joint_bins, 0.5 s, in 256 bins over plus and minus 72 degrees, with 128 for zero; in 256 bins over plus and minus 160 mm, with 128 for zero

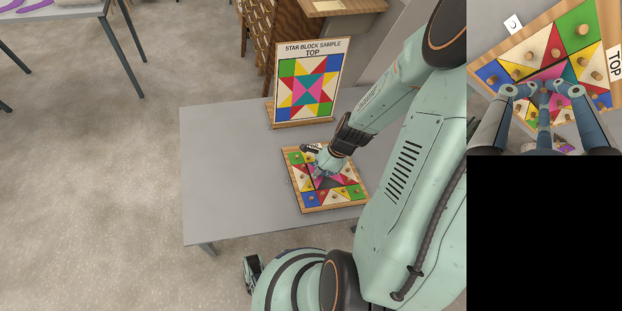R joints 24 28 131 12 15 23, 312 -148 46, 0 0 -100, 54 -84 -1, 7, tips 0 -11 146, 9 5 146, -11 6 146. Torso joints 287. Base. Head -8 60. Camera 38 201 722, 49 -7 -87, -14 -99 0

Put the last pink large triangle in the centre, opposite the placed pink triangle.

128 130 127 129 126 126 0 128 126 130 131 130 130 125 129 130 128 128 128 128 128 128
